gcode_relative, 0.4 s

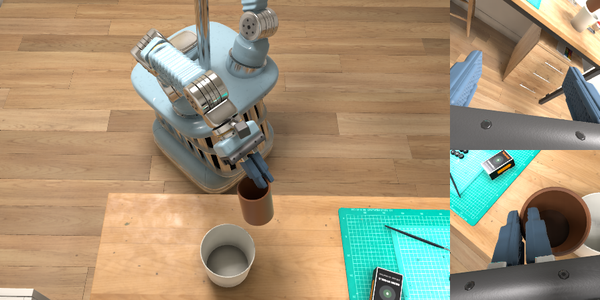R 625 -407 238, 81 -2 -58, -3 -100 0, 10. L 345 285 202, 66 -67 -33, -56 -74 38, 94. Camera 871 -760 1043, -38 37 -85, 70 72 0

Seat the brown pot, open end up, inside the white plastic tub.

T1 G91 G1 X10.0 Y-81.8 Z-2.4 A-0.1 B0.1 C-5.2 S0.2
T2 G91 G1 X0.3 Y-0.2 Z-0.1
